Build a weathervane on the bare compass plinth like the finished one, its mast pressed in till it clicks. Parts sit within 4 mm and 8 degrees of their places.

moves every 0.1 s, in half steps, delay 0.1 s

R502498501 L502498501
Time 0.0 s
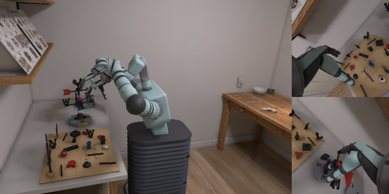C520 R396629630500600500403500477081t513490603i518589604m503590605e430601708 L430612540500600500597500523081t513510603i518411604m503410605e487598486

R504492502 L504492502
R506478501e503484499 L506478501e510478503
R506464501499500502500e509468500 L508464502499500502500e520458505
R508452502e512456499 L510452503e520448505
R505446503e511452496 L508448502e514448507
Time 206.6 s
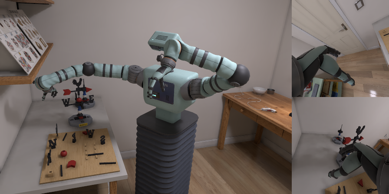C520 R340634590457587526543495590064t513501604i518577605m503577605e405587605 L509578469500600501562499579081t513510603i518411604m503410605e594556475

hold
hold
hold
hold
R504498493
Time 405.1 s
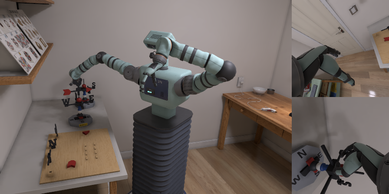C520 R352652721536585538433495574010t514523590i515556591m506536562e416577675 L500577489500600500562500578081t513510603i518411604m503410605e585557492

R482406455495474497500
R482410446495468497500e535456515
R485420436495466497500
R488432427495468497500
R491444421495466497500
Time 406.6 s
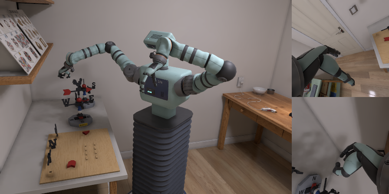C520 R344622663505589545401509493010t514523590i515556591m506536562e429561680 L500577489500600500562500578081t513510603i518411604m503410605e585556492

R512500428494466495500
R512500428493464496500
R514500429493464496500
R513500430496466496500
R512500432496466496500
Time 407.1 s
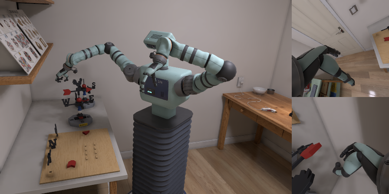C520 R347623642494592540409512460010t514523590i515556591m506536562e427563679 L500577488500600500562500578081t513510603i518411604m503410605e585556492

R513500430494464495500
R515500431496466496500
R514502437495470497500
R512502450495474497500
R509500469496482498500
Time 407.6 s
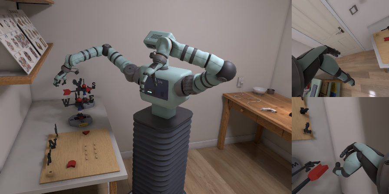C520 R349624623486593533427513433010t514523590i515556591m506536562e422567677 L500577488500600500562500578081t513510603i518411604m503410605e585556493

R505498487
hold
R504496502
hold
B503503500
B512510500
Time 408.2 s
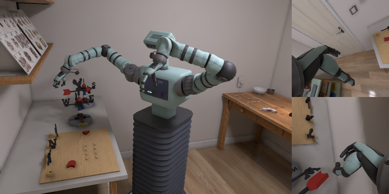C520 R350625619484594531433513427010t514523590i515556591m506536562e421568675 L500577489500600500562500578081t513510603i518411604m503410605e585556492

B520517500
B522518500
B515513500
hold
hold
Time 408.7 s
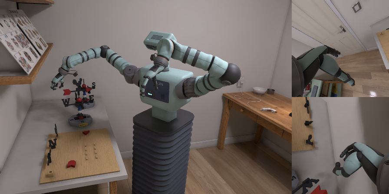C520 R350624606484594531433513427010t514523590i515556591m506536562e421568665 L501578475500600501562499578081t513510603i518411604m503410605e586557481

hold
hold
hold
hold
hold
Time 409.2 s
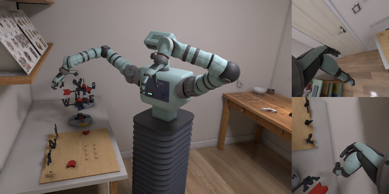C520 R350625610484594530433512427010t514523590i515556591m506536562e421568665 L501577480500600500562500578081t513510603i518411604m503410605e585556482

hold
hold
hold
R505500485498490499500t499495500i499505500
R508504457496480498500
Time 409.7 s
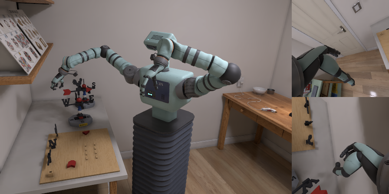C520 R350624608484594531433513427010t514523590i515556591m506536562e422567665 L501577478500600500562500578081t513510603i518411604m503410605e586556482

R510506440497472496500t500496500 L501500494
R515510431497466496500i500501500 L503500495
R516512429495464497500
R516512432495464497500
R516516434495464497500
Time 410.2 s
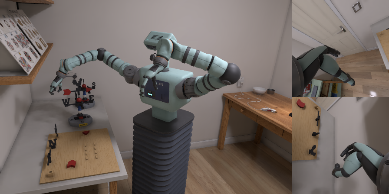C520 R352628592480595523455512412017t514519591i514560591m506536562e415572660 L501578477500600500562500578081t513510603i518411604m503410605e585557481

R516520434495464497500
R515526431496464496500
R515532431497464496500
R514538433496464498500
R515542436495464497500
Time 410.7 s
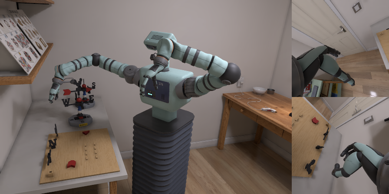C520 R356636571477597511492509401017t514519591i514560591m506536562e405584648 L501577477500600500562500578081t513510603i518411604m503410605e586557481

R515550440495464497500
R512558445495466497500
R511570452495466497500
R510578458494464499500
R508586466494466499500
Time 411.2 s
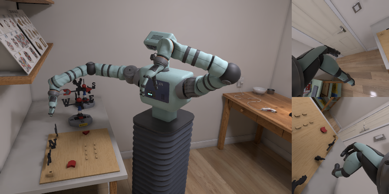C520 R358654555479598499526504403017t514519591i514560591m506536562e400599635 L501577477500600500562500578081t513510603i518411604m503410605e586556481

R508588475496468498500e497564449
R505578485496474498500e501556453
R504562493496480500500e505548464
R504548497497486501500
R504536502499490502500
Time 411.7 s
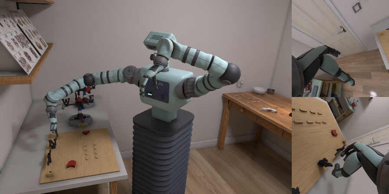C520 R359674549482598490548500412017t514519591i514560591m506536562e400612626 L501577477500600500562500578081t513510603i518411604m503410605e586556482

R504516502499494502500
R502502501
hold
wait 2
Rt500498504i500503505m499500504
Rt500491511i500512512m499503518
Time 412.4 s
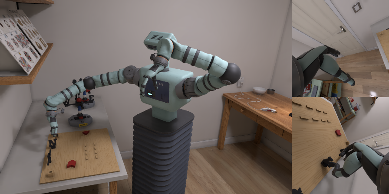C520 R359679549482598489552500415017t514519591i514560591m506536562e401616623 L501577477500600500562500578081t513510603i518411604m503410605e586556482

Rt501479513i501522513m498521536
Rt501475509i503522508m498541537
Rt500480503i504517501m499549525
Rt498490500m500531510
Rt498495499m500518500
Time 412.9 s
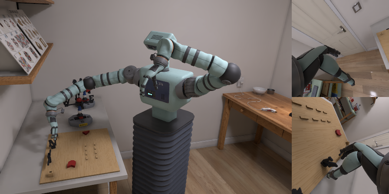C520 R359679549482598489552500415077t515493604i517587605m503577606e401616623 L501577477500600500562500578081t513510603i518411604m503410605e586556482

Rm500508499
hold
hold
hold
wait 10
R503504499t500506501i500496501m500498500
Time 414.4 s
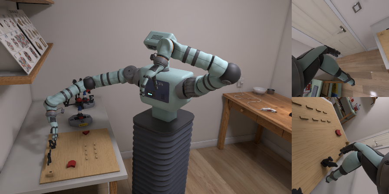C520 R359679549482598489552500415081t513489603i518589604m503589605e401616623 L501577477500600500562500578081t513510603i518411604m503410605e586556482

R503510499t500512501i500489501m500492500
R503512499t500516501i500485501m500487500
R504512497t500513500i500487500m500487500
R503512499t500512500i500488500m500488500
R503512499503500499500t500513500i500488500m500488500
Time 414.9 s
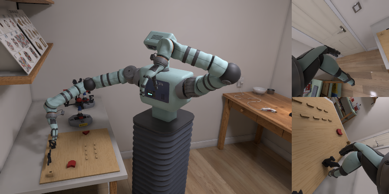C520 R359683549482598489552500415060t513504605i517575605m503578605e401618622 L501577477500600500562500578081t513510603i518411604m503410605e586556482

R503514499t500508500i500488500m500488500
R503514499500500500500t500506500i500495500m500489500
R503512499t500503500i500496500m500495500
R503512499t500503500m500496500
R502512501t499500500m501500500
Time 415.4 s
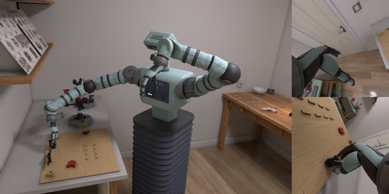C520 R360688548483598489553500415033t513516605i517562605m503562605e402621618 L501577477500600500562500578081t513510603i518411604m503410605e586556482

R502512501t500504499i500496499m500498499
R504512502t500501500i500499500m500499500
R504514502t500505500i500497500m500498500
R502514501t500500501i500501501m500500501
R502512501
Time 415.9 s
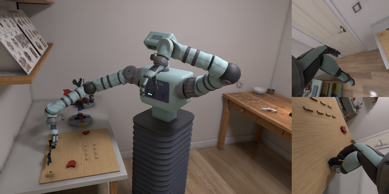C520 R359692548483598489552500415027t513520604i517558605m504560605e403624616 L501577477500600500562500578081t513510603i518411604m503410605e586556482

R502512501t500499500
R502512501
R504512500
R504510502
R502504501
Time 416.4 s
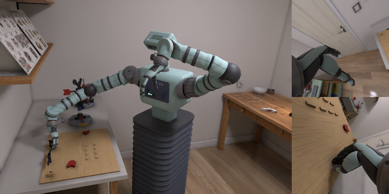C520 R360696548483598489553500415028t513519605i517559606m504560606e404626614 L501577477500600500562500578081t513510603i518411604m503410605e586556482

hold
R502498501
Ri501501500
Rt500503500i500496500m500497500
Rt500505500i500494500m500494500
Rt500505500i500494500
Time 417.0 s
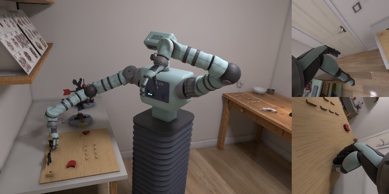C520 R359697548483598489552500415026t513520605i518559606m504559606e405627614 L501577477500600500562500578081t513510603i518411604m503410605e586556481

Rt500505500i500493500m500494500
Rt500504500i500493500m500494500
Rt500504500i500492499m500494500
Rt500504500i500491499m500494500
Rt500503499i500495498m500499499
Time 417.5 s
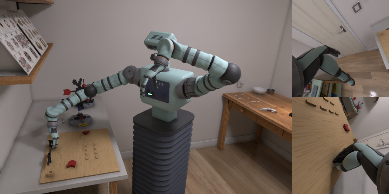C520 R360697548483598489552500415014t513525605i517551606m504551606e405627614 L501577477500600500562500578081t513510603i518411604m503410605e586556481

Rt501510497i500493497m500498498
Rt501517494i499490496m500496497
R501496503t502518494i499489496
R503480504i499488496m500495498
R502458501
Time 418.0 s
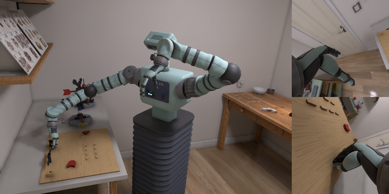C520 R359697548483598489552500415011t513526604i517550606m503550605e404627614 L501577477500600500562500578081t513510603i518411604m503410605e586556481

R500432504502506501500t501514495i500489496e481456533
R498412513504516500500t501512497i500491497m500496499e479438546
R497402523507524499500t501514496i500490497e483430552
R493398532510528498500t502515495i499489496m501495498e490426551
R489404544510532498500t502517494i499488495e494428548
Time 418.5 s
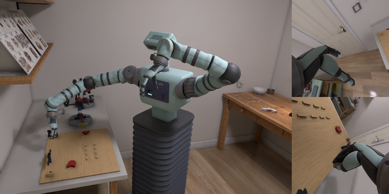C520 R358679551481598495543503410011t513526605i518549606m503550605e400613625 L501577477500600500562500578081t513510603i518411604m503410605e586556482

R485408551508534497500e499430547
R485418557508534497500
R483426561508534497500
R485432562507534495500
R485438564507536495500
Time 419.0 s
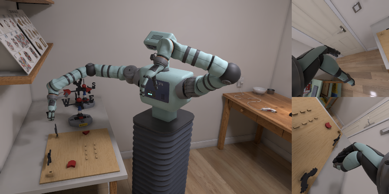C520 R354654567484598510509511401011t513526604i518549606m504550605e402592642 L501577477500600500562500578081t513510603i518411604m503410605e586556481

R485442564506536496500
R487446565506534496500
R489448566506534496500t502514496i499490497
R489452566504536496500t502512496i499492497m500496498
R491454567504536497500
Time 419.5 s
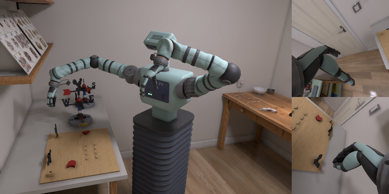C520 R350641584492598519479517404011t513526604i518549606m504550605e406583650 L501577477500600500562500578081t513510603i518411604m503410605e586556481

R491456567504536497500i500491497
R493460568502536496500
R494462569502536496500
R493464571504536497500
R493466571503536499500
